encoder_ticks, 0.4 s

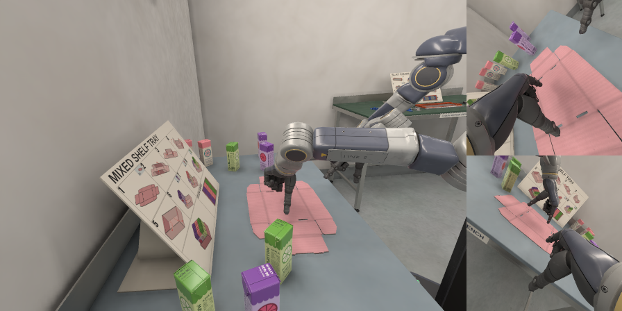R joints 50 37 -103 124 -9 -81 58, 430 -58 932, 29 4 -96, 95 13 29, 70, tips 15 -11 123, 15 104 124, 6 43 74, -10 40 66, -21 39 59. L joints 5 73 -56 30 86 -74 -77, 647 28 926, 10 2 -99, 0 100 2, 72, tips 15 12 123, 15 -105 124, 6 -43 74, -10 -40 67, -21 -39 60. Torso joints 602. Base. Camera 774 585 1293, 1 -93 -37, -100 2 -7
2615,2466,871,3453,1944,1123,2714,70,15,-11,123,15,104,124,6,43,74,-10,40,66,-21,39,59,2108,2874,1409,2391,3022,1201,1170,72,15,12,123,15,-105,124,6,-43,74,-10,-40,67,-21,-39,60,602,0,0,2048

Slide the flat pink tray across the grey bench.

2615,2466,870,3454,1944,1123,2714,43,15,7,119,15,82,113,6,43,74,-10,40,66,-21,39,59,2095,2844,1428,2347,3028,1232,1112,72,15,12,123,15,-106,124,6,-44,74,-10,-40,67,-21,-39,60,602,0,0,2048
